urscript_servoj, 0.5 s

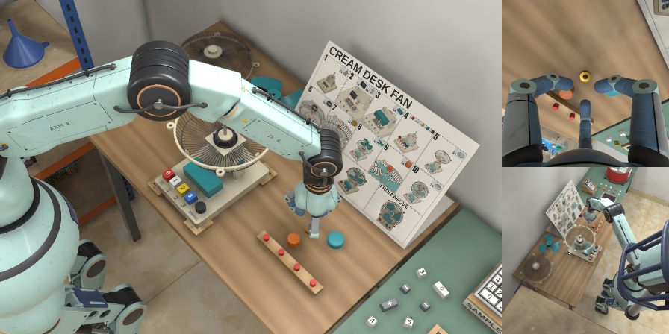R joints 40 57 68 6 49 31, 465 -410 51, 0 0 -100, 27 -96 0, 33, tips 0 -28 134, 20 11 131, -20 12 131. Torso joints 278. Base. Camera -75 -794 1168, 39 43 -81, 74 -67 0
servoj([0.6926, 0.9968, 1.1821, 0.1129, 0.8579, 0.5392])
rq_move(195)
set_thumb([0.000, -0.028, 0.134])
set_index([0.020, 0.011, 0.131])
set_middle([-0.020, 0.012, 0.131])
set_torso([0.278])
set_base([0.000, 0.000, 0.0000])

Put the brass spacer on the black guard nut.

servoj([0.6915, 1.0088, 1.1879, 0.1156, 0.8343, 0.5264])
rq_move(193)
set_thumb([0.000, -0.025, 0.133])
set_index([0.022, 0.013, 0.132])
set_middle([-0.021, 0.012, 0.132])
